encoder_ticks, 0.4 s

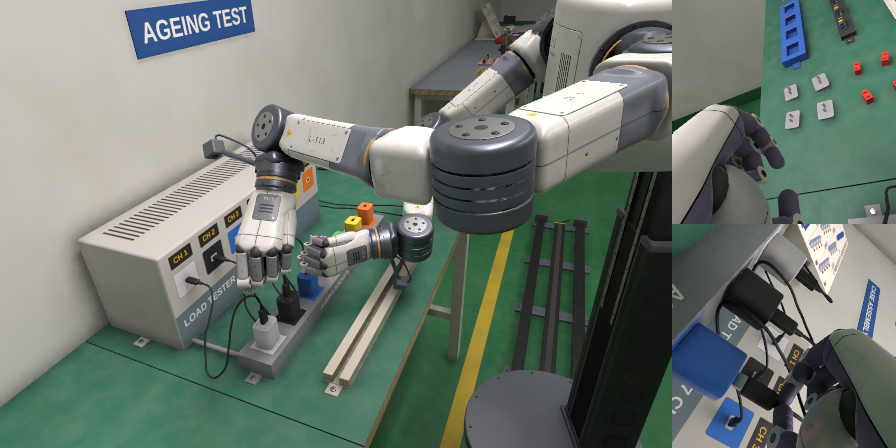R joints 52 -5 -98 72 -38 -71 14, 599 145 133, 91 -41 -4, 40 91 -2, 0, tips 17 37 107, 19 52 109, 7 45 62, -10 44 55, -22 42 51. L joints 83 45 -88 87 53 -107 131, 613 356 215, 12 1 -99, 0 -100 -1, 10, tips 18 -29 107, 18 -65 108, 6 -44 74, -10 -40 66, -21 -40 59. Torso joints 757. Base. Camera 397 874 608, 15 -86 -49, -99 -14 -7
2638,1993,936,2870,1617,1239,2212,0,17,37,107,19,52,109,7,45,62,-10,44,55,-22,42,51,2994,2556,1042,3034,2649,833,3536,10,18,-29,107,18,-65,108,6,-44,74,-10,-40,66,-21,-40,59,757,0,0,2048

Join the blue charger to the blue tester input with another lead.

2615,1989,956,2853,1592,1251,2207,0,19,49,100,22,40,100,7,46,62,-10,44,55,-22,42,51,2994,2555,1042,3033,2649,833,3536,10,18,-29,107,18,-65,108,6,-44,74,-10,-40,66,-21,-40,59,756,0,0,2048
